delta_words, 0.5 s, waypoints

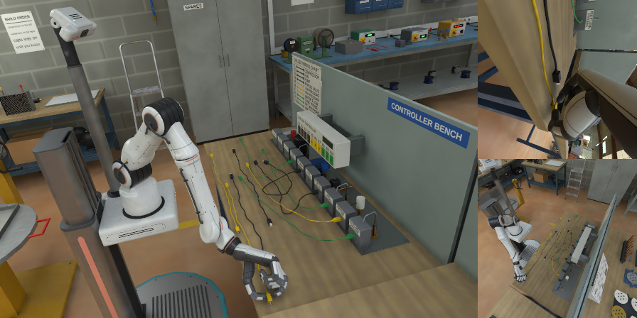R 3 899 710, 16 62 -77, 98 0 21, 8, tips 25 45 155, 25 88 157, 9 62 105, -14 57 94, -30 56 84. Base. Camera 912, -5 47 88, 99 11 0

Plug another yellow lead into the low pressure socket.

R down 5 away 1 tipaway 0t500500500i500500500m500500500r500500501l500500500
